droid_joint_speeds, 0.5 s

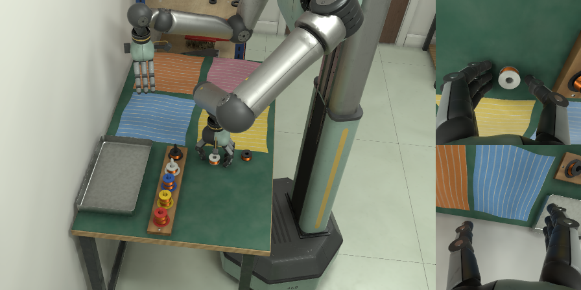R joints 18 -5 -10 95 -4 -114 -76, 543 -134 197, 0 0 -100, 0 100 0, 126, tips 0 -75 145, 23 74 147, 0 74 147, -23 74 147. L joints 58 28 -110 101 -59 -34 -37, 332 112 20, 0 0 -100, 96 -27 0, 59, tips 0 39 145, 23 -37 146, 0 -37 147, -23 -37 147. Torso joints 901. Base. Camera 574 1286 1294, -15 -69 -71, -99 17 4

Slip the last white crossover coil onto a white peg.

[0.00, 0.00, 0.00, 0.00, 0.00, 0.00, 0.00, 0.00, 0.000, 0.000, 0.000, 0.000, 0.000, 0.000, 0.000, 0.000, 0.000, 0.000, 0.000, 0.000, 0.00, -0.01, 0.00, -0.01, -0.02, 0.00, 0.01, 0.63, 0.000, -0.013, 0.000, 0.000, 0.014, 0.000, 0.000, 0.013, 0.000, 0.000, 0.014, 0.000, 0.000, 0.000, 0.000, 0.000]
